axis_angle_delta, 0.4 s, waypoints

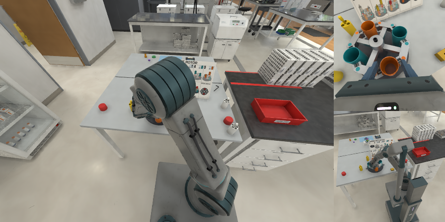R 472 268 103, 59 -27 -76, -42 -91 0, 66. Base. Head 6 50. Camera 0 159 689, 64 7 -76, 11 -99 0

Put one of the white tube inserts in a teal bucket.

position: 5.4 -14.6 2.9; rotation: 0.03 0.01 -1.00 3.4
base: 0.0 0.0 0.0
